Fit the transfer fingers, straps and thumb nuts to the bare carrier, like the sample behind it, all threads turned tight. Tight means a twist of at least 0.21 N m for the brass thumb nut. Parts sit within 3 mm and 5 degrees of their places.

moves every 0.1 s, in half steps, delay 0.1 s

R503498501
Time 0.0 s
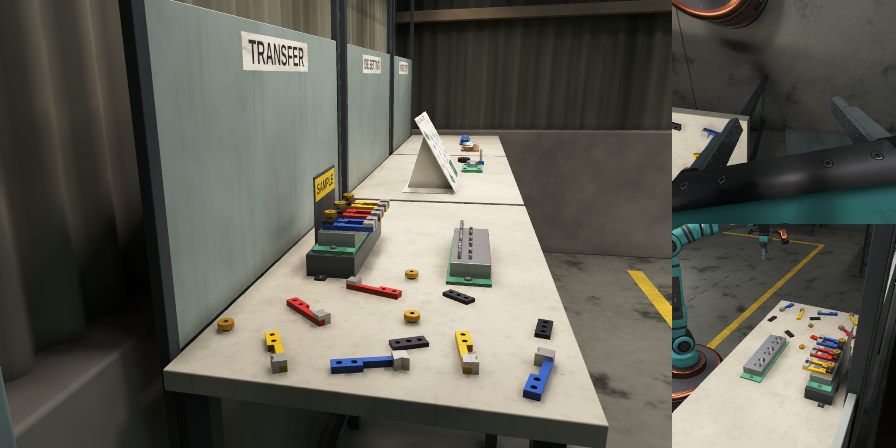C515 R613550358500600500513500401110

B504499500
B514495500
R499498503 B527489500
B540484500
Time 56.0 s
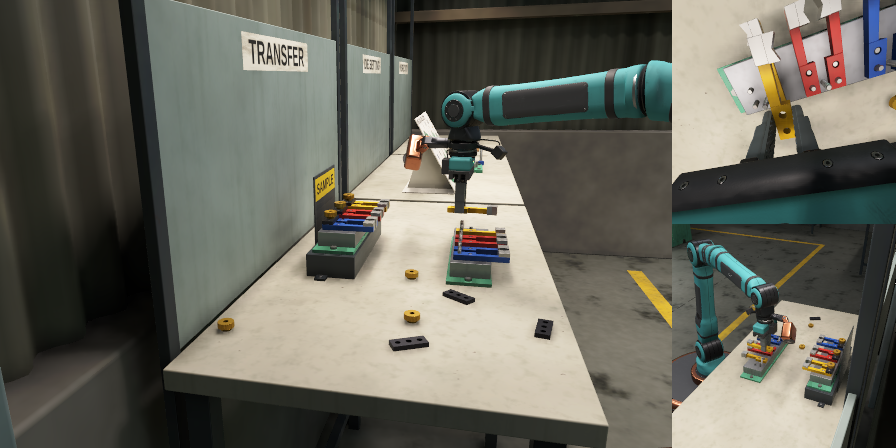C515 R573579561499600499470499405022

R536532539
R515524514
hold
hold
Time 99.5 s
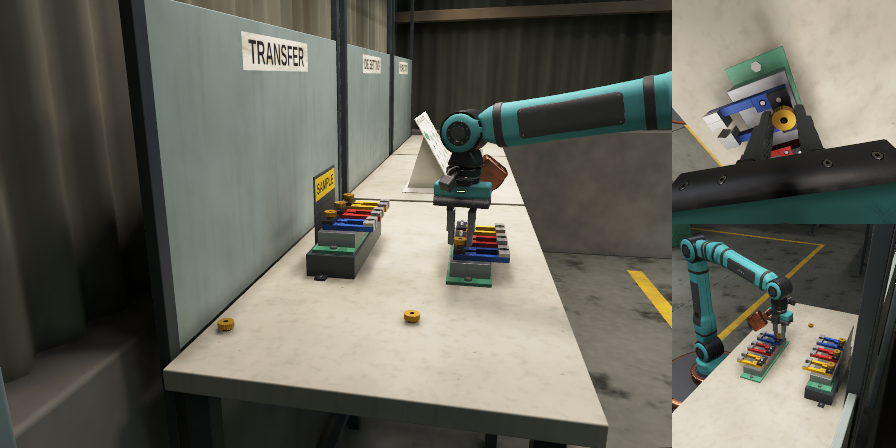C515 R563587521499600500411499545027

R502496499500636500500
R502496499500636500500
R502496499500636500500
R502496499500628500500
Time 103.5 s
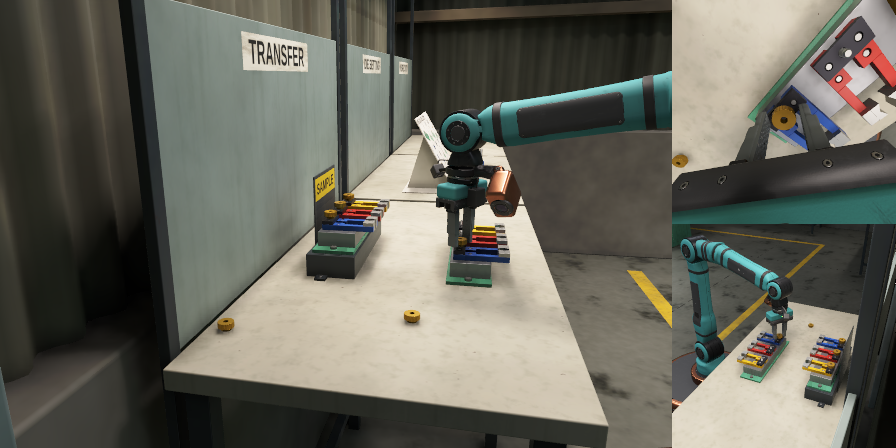C515 R563587521500600500572500569037

hold
R502498499
R502498499500508500463
R502498499500548500500
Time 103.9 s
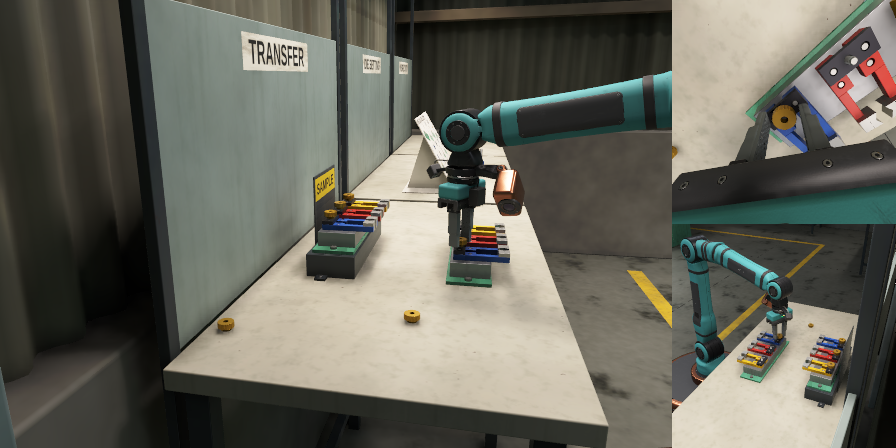C515 R563587521500600500568500573037

R502498499500592500500
R501498497500624500500
R501498497500634500500
R501498497500636500500
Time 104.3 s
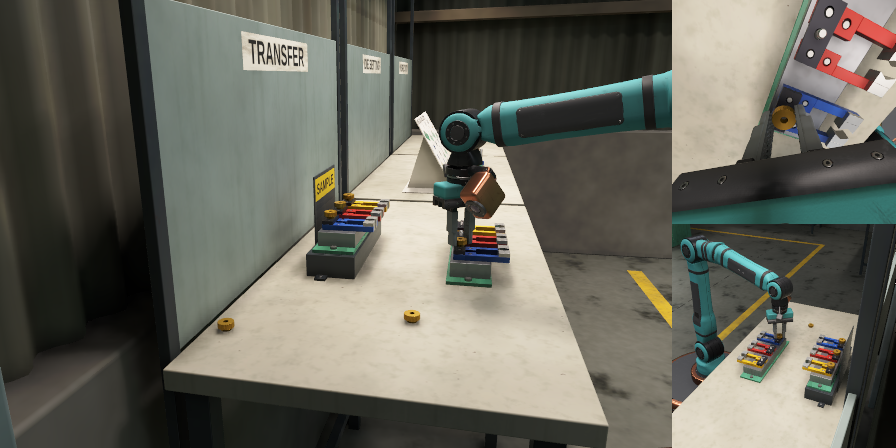C515 R563587521500600500596500527027

R501498497500636500500
R501498497501634502500
R501498497501634502500
R501496497501636502500
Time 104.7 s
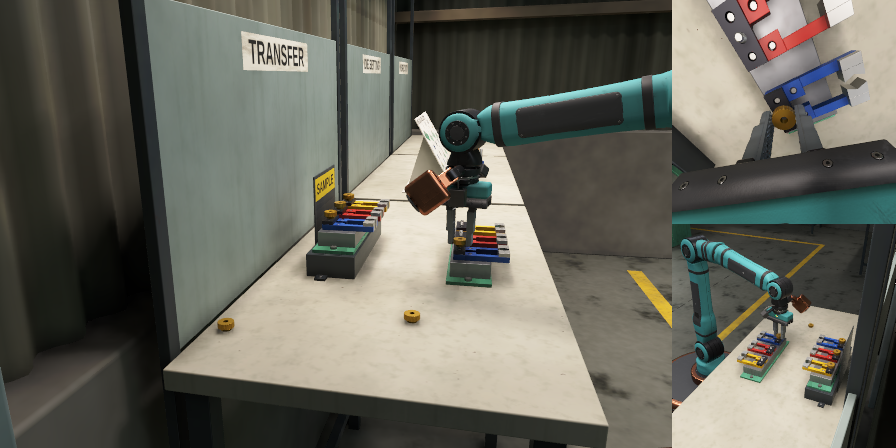C515 R563587521500600500584500446027

R501496497500636500500
R501496497501636502500
R501496497502636499500
R502496499502636499500
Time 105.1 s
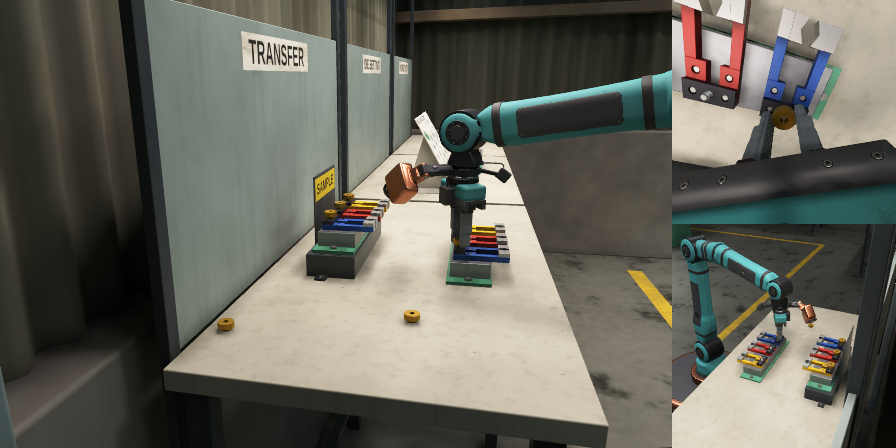C515 R563587521500600500516500401027

R502496499502636499500
R502496499503634501500
R502496499503634501500
R502496499502636499500
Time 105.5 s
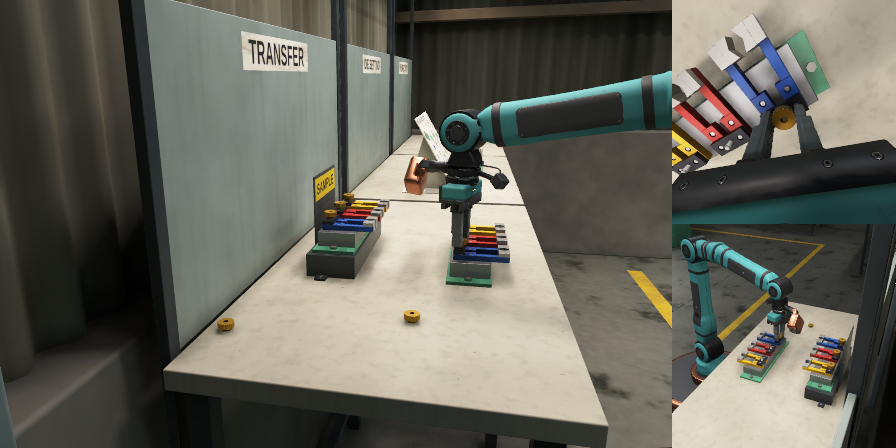C515 R563587521500600500438500422027

R502496499502636499500
R502496499500636500500
R502496499500636500500
R502496499500636500500
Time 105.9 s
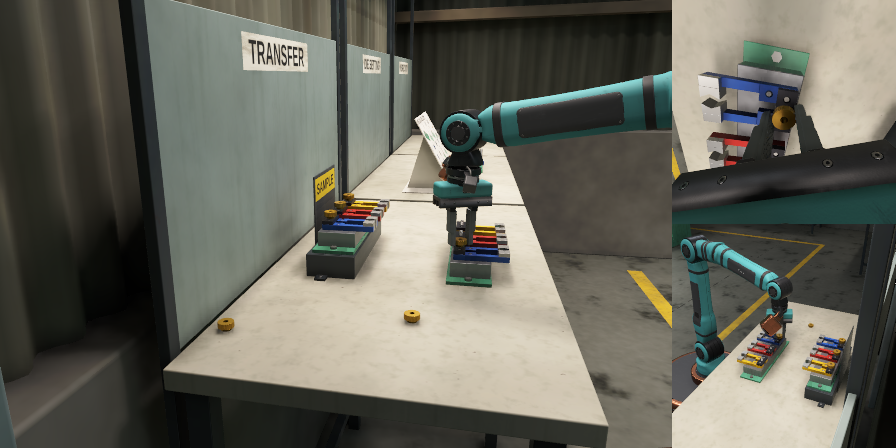C515 R563587521500600500400500494027

R502496499500636500500
R502496499500634500500
R502496499500634500500
R502496499500636500500
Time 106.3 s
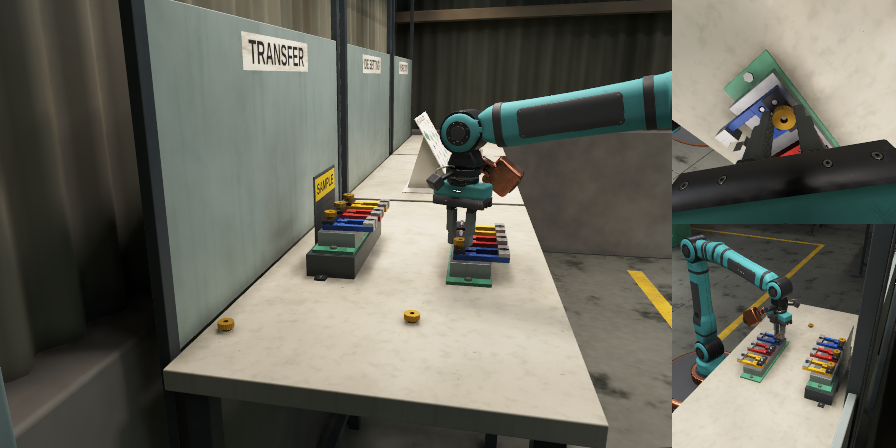C515 R563587521500600500428500570027

R502496499500636500500
R502496499500636500500
R502496499500628500500
R502496499500590500500
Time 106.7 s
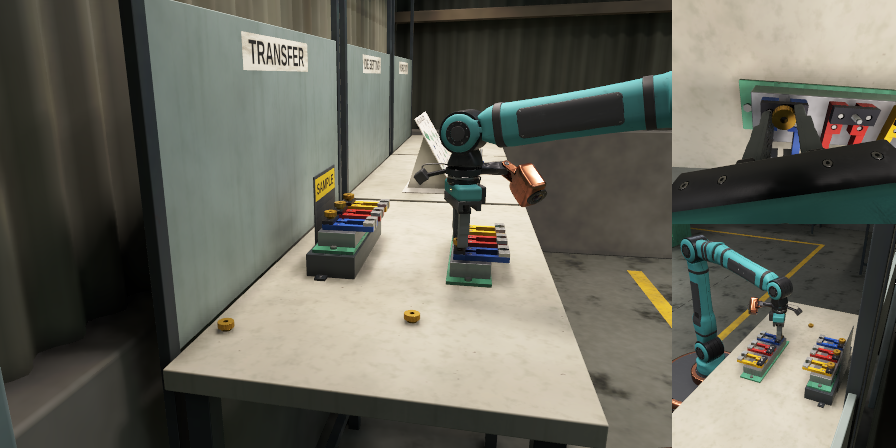C515 R563587521500600500504500600027

hold
hold
hold
hold
R502496499500454500510
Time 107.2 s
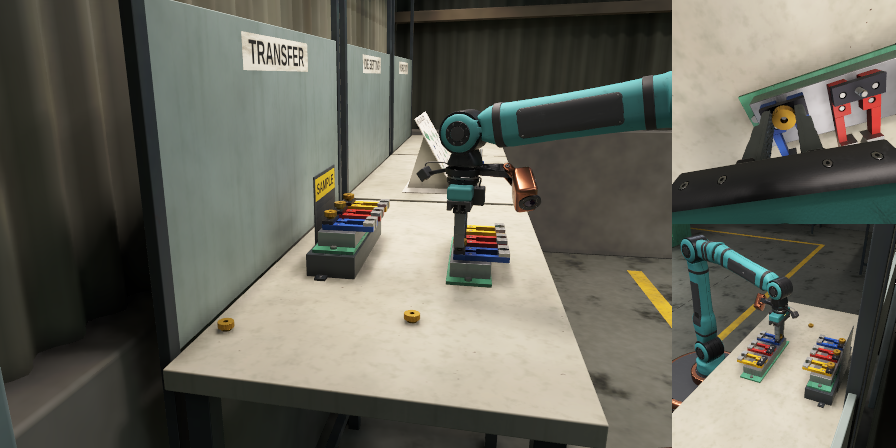C515 R563587521500600500533500595027

R502496499500408500500
R503496497500372500500
R503496497500366500500
R503498497500364500500
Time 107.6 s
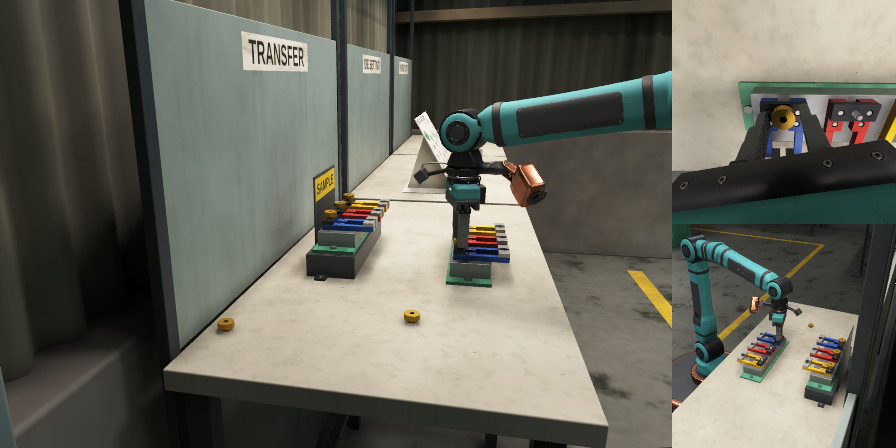C515 R563587521500600500489500599037

R502498499500364500500
R502498499502364499500
R502496499502364499500
R501496497501364502500
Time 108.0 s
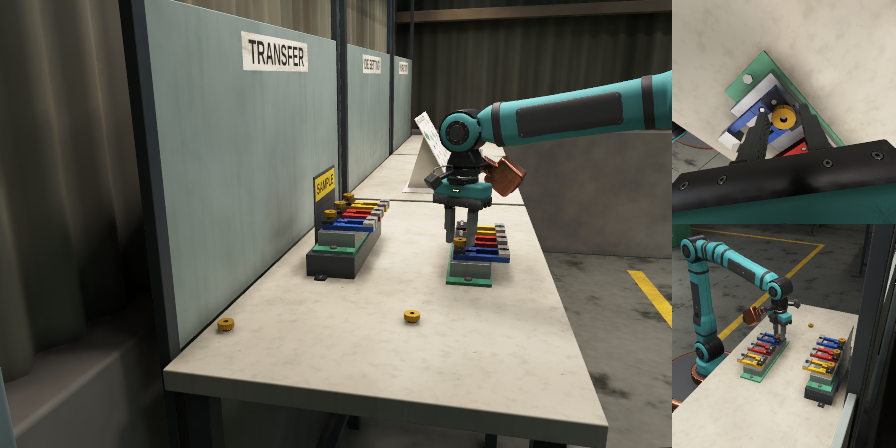C515 R563587521500600499419501558037

R501498497501364502500
R503498497501366502500
R504498499500366500500
R504498499500366500500
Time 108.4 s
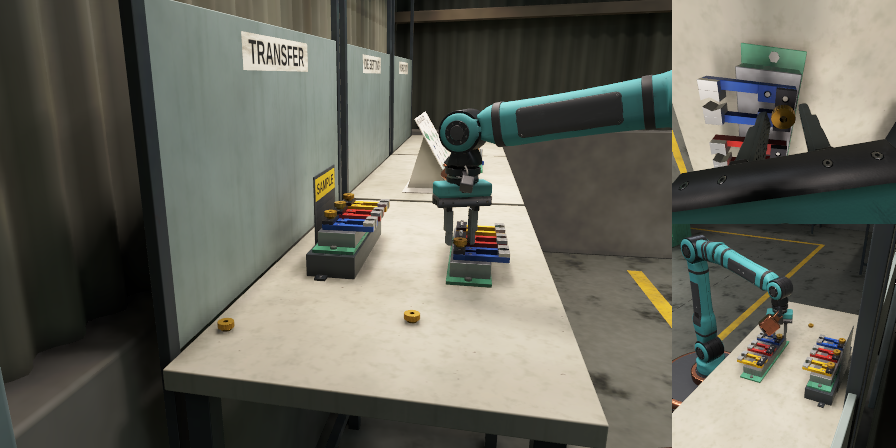C515 R563587521500600500402500479037

R502498499500364500500
R501498497501364502500
R501496497501364502500
R502496499501364502500
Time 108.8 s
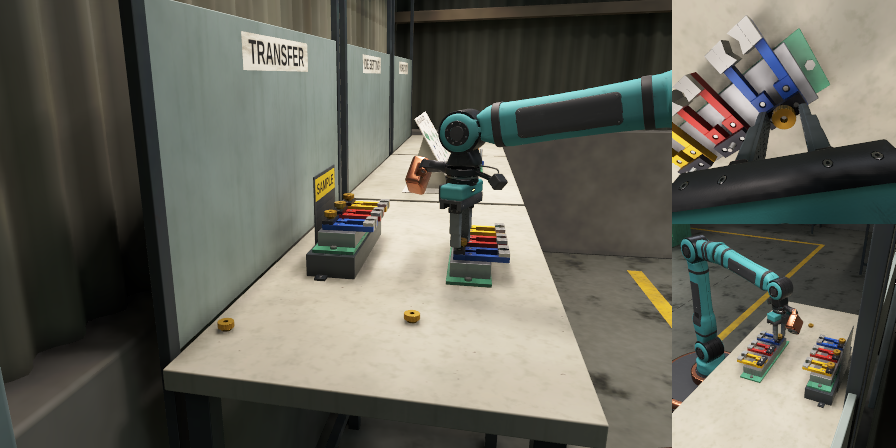C515 R563587521501600500450500413037

R502496499500364500500
R502498499500364500500
R502498499498366501500
R504498499498366501500
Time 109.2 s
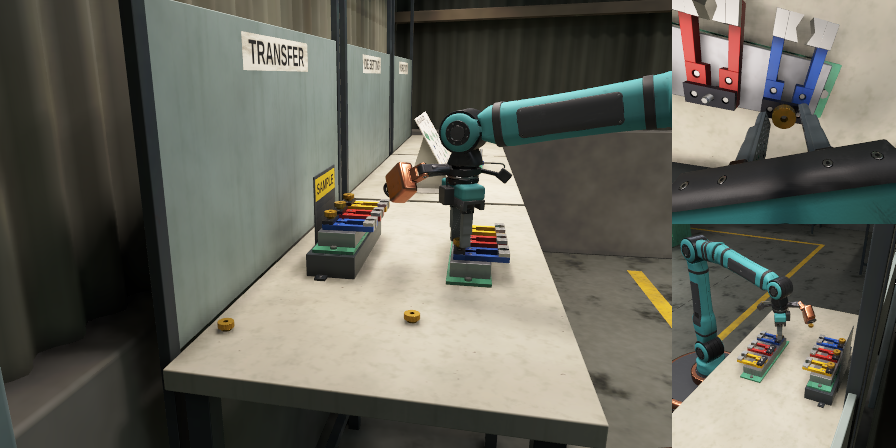C515 R563587521500600501532501405037

R504496499499366498500
R501496497500364500500
R501498497500364500500
R501498497500364500500
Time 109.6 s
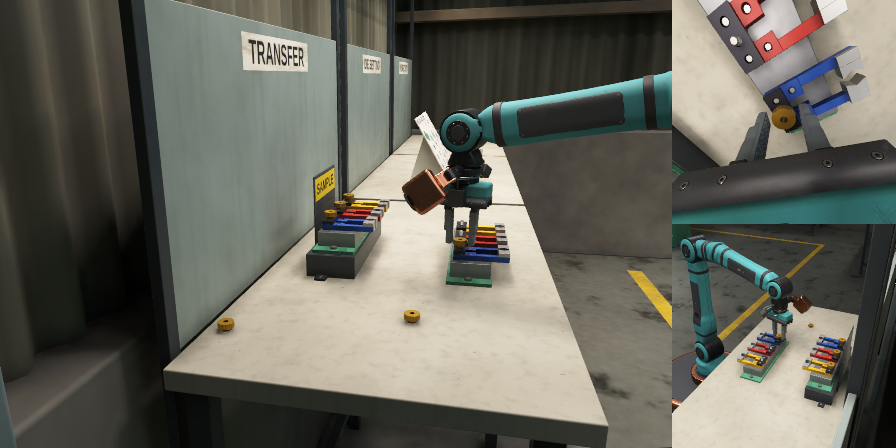C515 R563587521500600501591500459037

R504498499499364498500
R502496499499364498500
R502498499499372498500
R501498497500412500500
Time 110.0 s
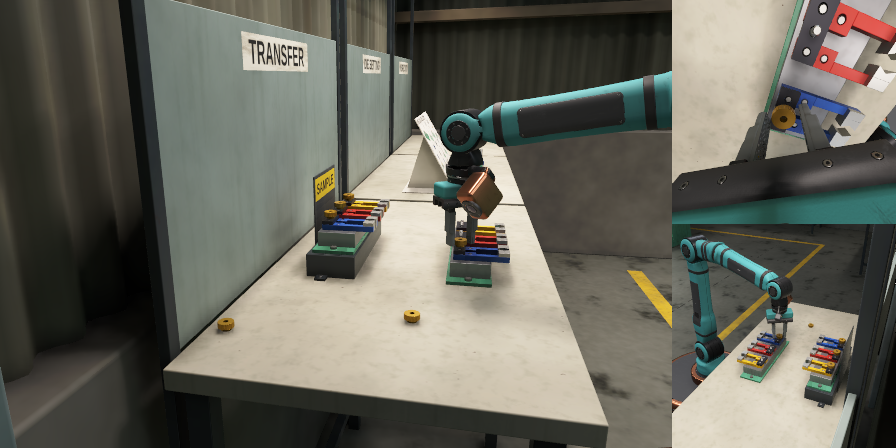C515 R563587521500600500591500541037

R501498497500456500500
hold
hold
hold
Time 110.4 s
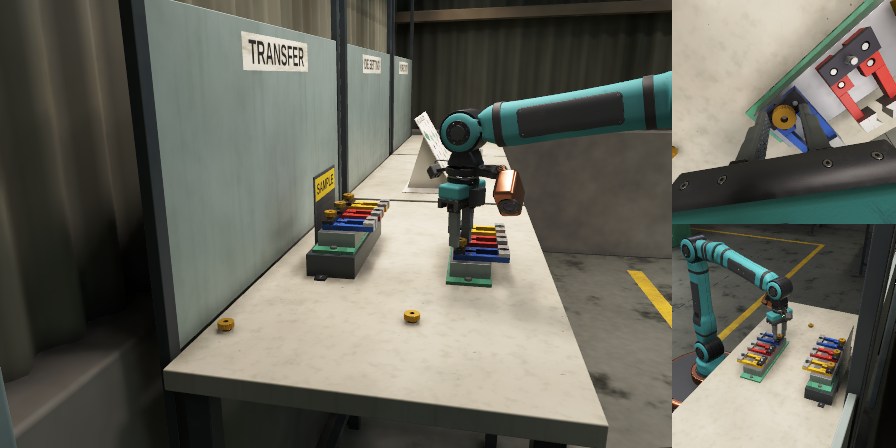C515 R563587521500600500568500573037

R504498499500548500463
R504498499500594500500
R502498499500628500500
R502496499500634500500
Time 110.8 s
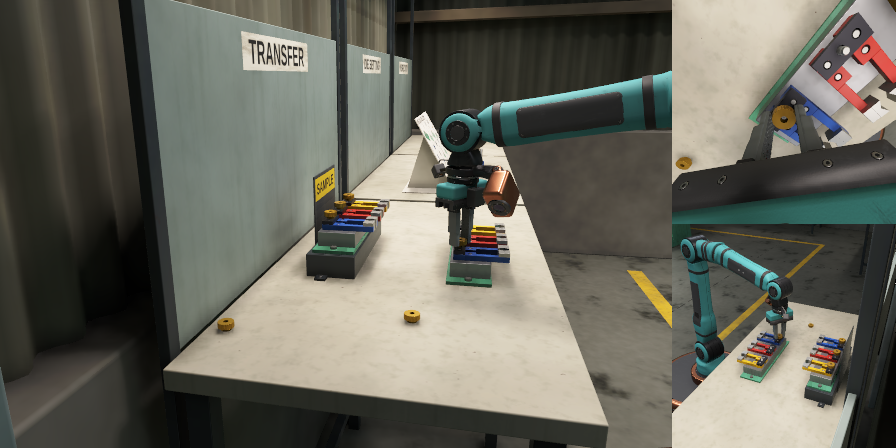C515 R563587521500600500584500555027

R501496497500636500500
R501496497500636500500
R501496497500636500500
R501496497501636502500
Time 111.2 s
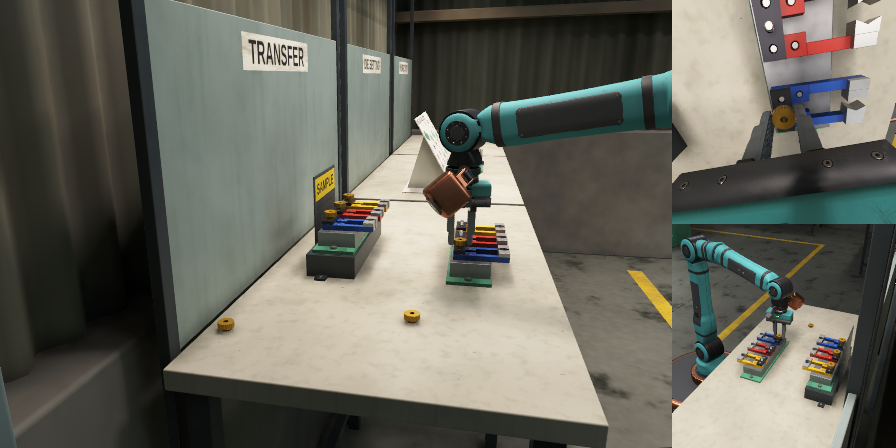C515 R563587521500600500597500475027

R502496499503636501500
R502496499502636499500
R502496499502634499500
R501496497503634501500
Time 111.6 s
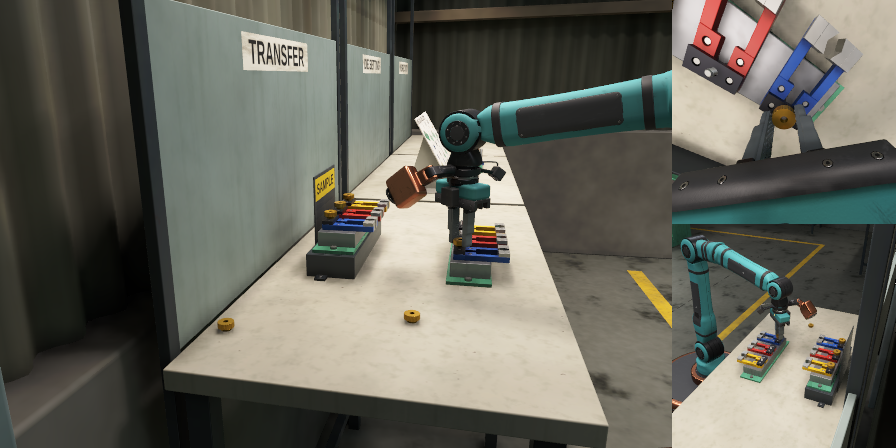C515 R563587521501600500546499411027

R501496497503636501500
R501496497503636501500
R502496499502636499500
R502496499502636499500
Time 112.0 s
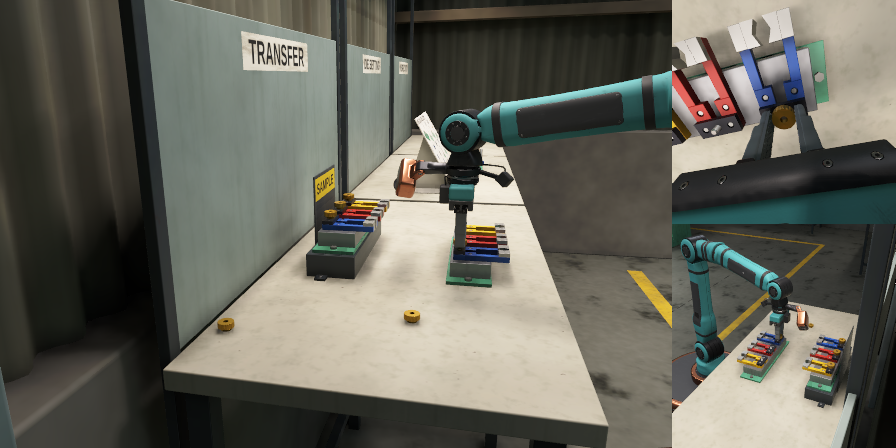C515 R563587521500600500465500406027

R502496499502636499500
R502496499502636499500
R502496499502634499500
R502496499502634499500
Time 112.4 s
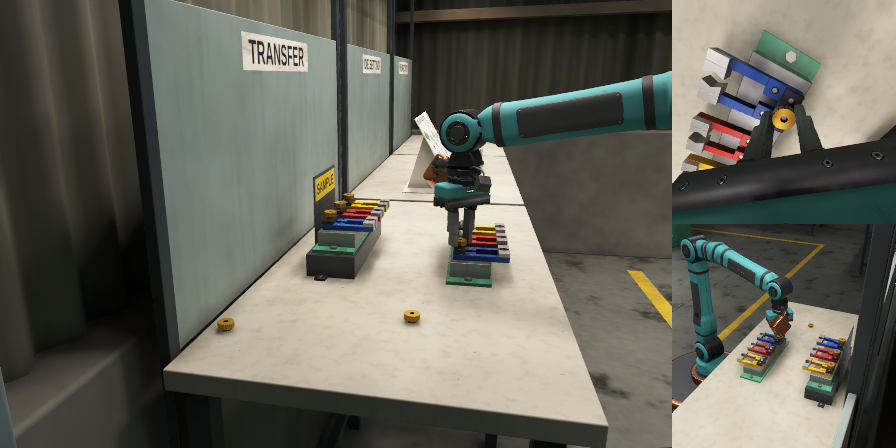C515 R563587521500600500407500464027

R502496499500636500500
R502496499500636500500
R502496499500636500500
R502496499500636500500
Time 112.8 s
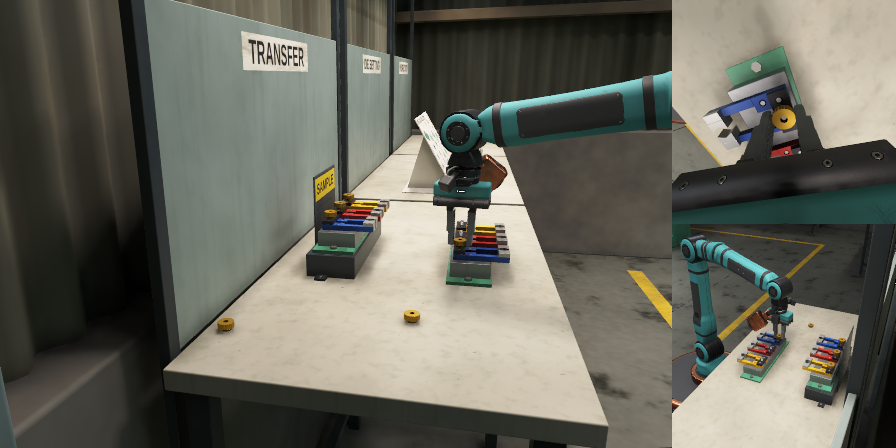C515 R563587521500600500411500545027

R502496499500636500500
R502496499500636500500
R502496499500634500500
R502496499500628500500
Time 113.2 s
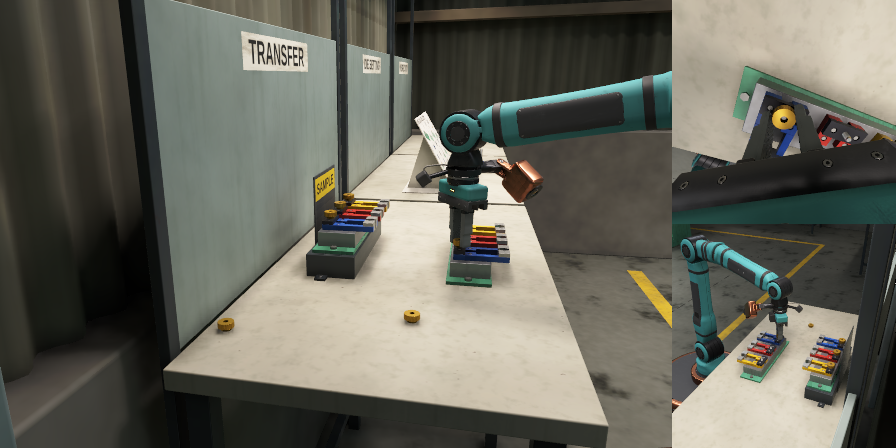C515 R563587521500600500473500596027

R502496499500588500500
R502494499500544500500
R502494499500512500500
hold
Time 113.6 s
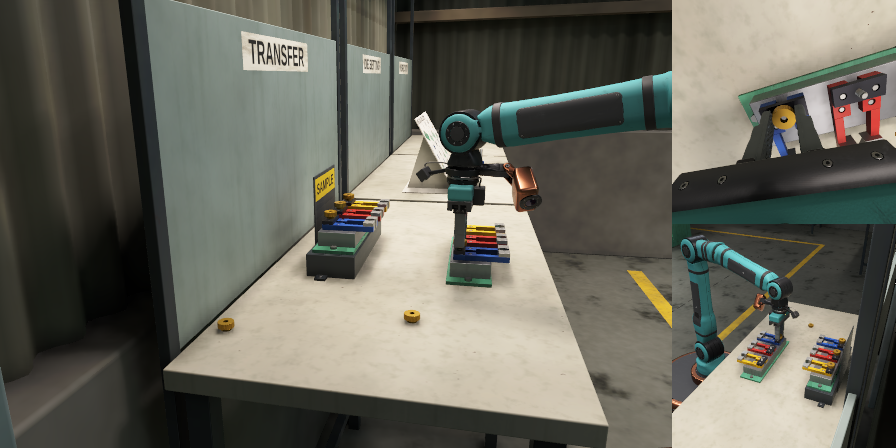C515 R563587521500600500532500595027

hold
R502494499500456500510
R502494499500412500500
R501496497500382500500
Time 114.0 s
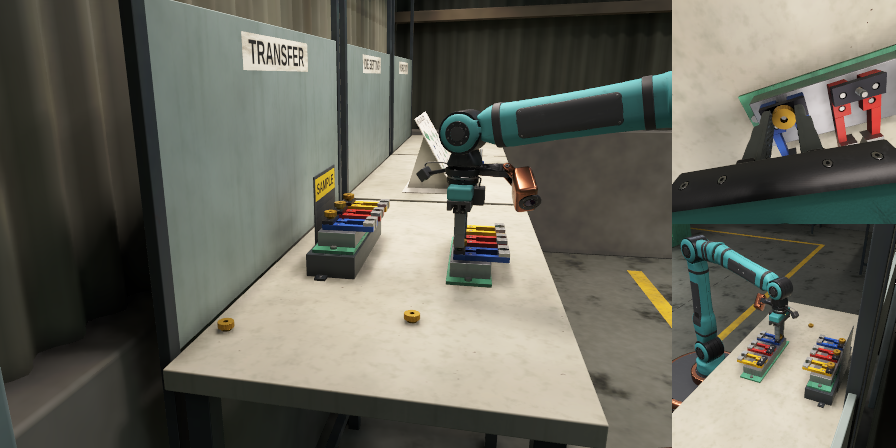C515 R563587521500600500528500596034

R503498497500374500500
R503498497500374500500
R504498499500374500500
R502498499500374500500
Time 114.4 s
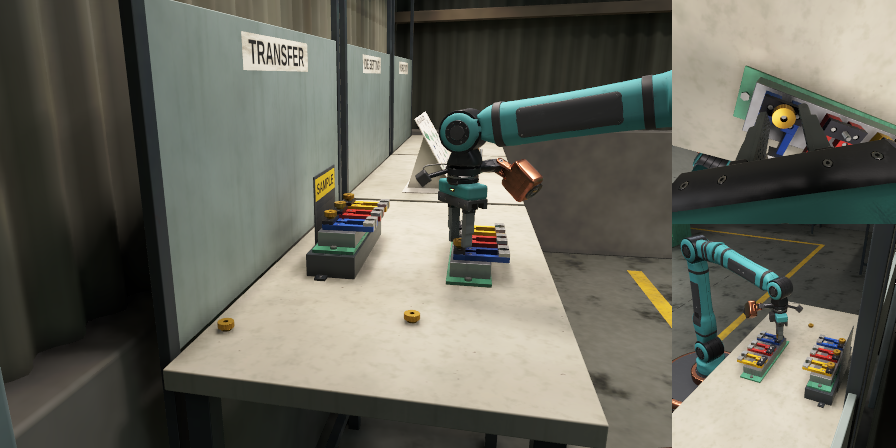C515 R563587521500600500455501589037

R502498499501374502500
R501498497501374502500
R503498497501374502500
R501498497503374501500
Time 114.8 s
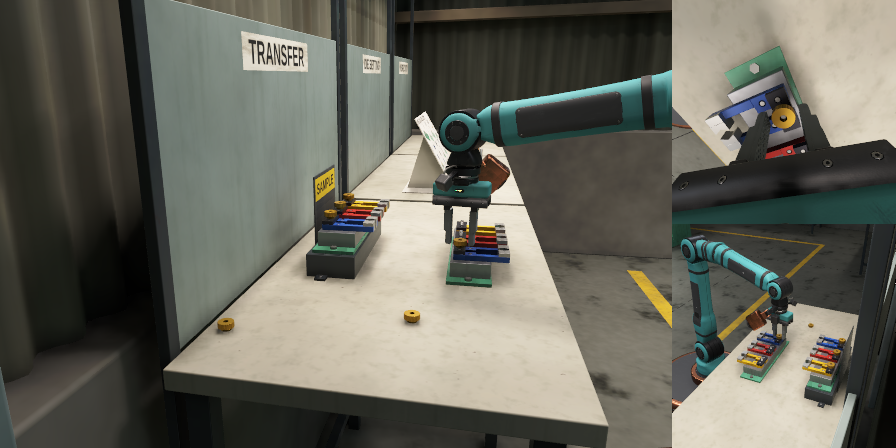C515 R563587521500600499405500532037

R502498499503374501500
R502496499500374500500
R504496499500374500500
R502496499500374500500
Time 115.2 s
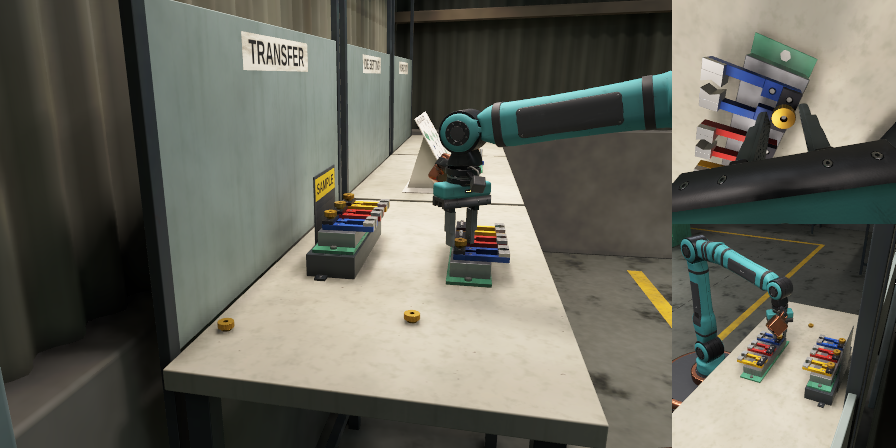C515 R563587521500600500410500456037

R503498497501374502500
R501498497501374502500
R501498497500380500500
R502496499500418500500
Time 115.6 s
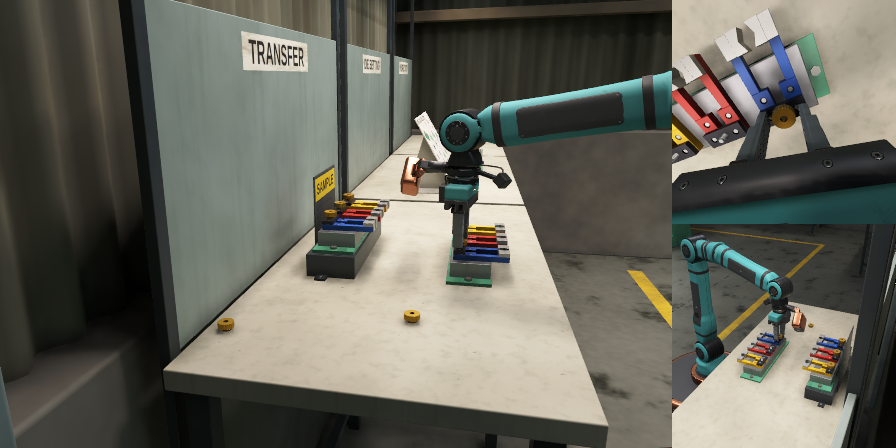C515 R563587521500600500467501405037

R502498499498458501500
hold
hold
hold
